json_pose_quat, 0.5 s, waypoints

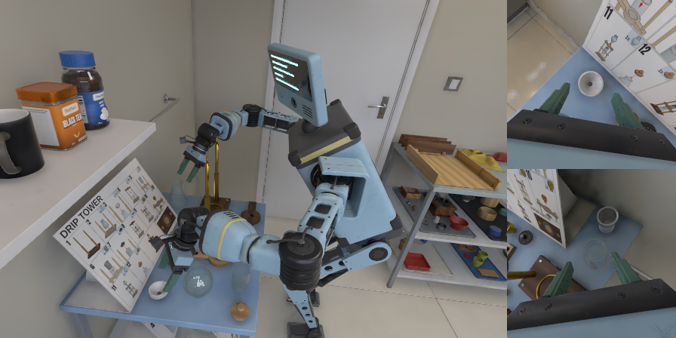R 647 23 134, 40 41 -82, 71 -70 0, 70. L 565 479 64, 39 22 -90, 51 -86 1, 77. Base. Camera 302 1025 754, 5 -88 -48, -99 -9 7
{"right": {"position": [0.647, 0.023, 0.134], "rotation": [0.118, -0.879, -0.369, -0.278], "gripper": 0.070}, "left": {"position": [0.565, 0.479, 0.064], "rotation": [0.056, -0.938, -0.261, -0.222], "gripper": 0.077}, "base": [0.000, 0.000, 0.000]}

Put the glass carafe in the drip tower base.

{"right": {"position": [0.678, 0.040, 0.096], "rotation": [0.118, -0.879, -0.368, -0.277]}}
